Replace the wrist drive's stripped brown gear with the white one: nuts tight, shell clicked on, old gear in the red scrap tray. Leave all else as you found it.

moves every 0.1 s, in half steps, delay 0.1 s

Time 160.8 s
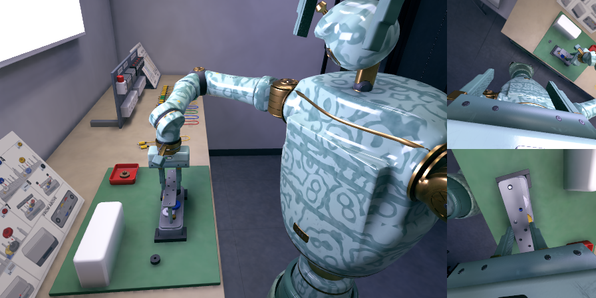C529 R467633425501600500401501489033e482569495 L536515351484598493455499589110e593497316

R500506500e500502500
R500504500
hold
hold
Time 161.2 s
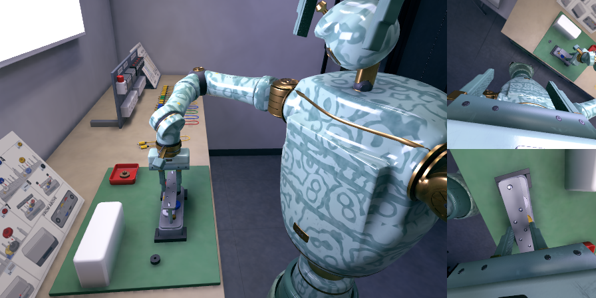C529 R467634425501600500401501489033e482569495 L536515351484598493455499589110e593497316

hold
R500500500500500500515
hold
hold
hold
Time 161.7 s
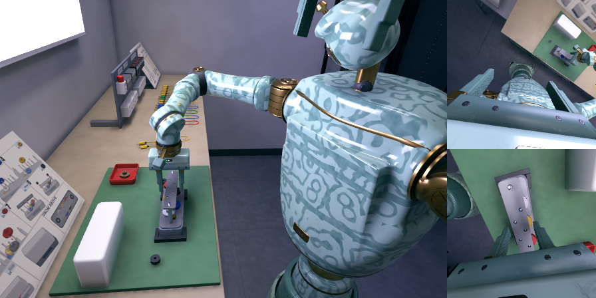C529 R467634425501600500401501489048e482569495 L536515351484598493455499589110e593497316

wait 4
R502494501
R502484501
R497476513500484500500
R486474539500454500500
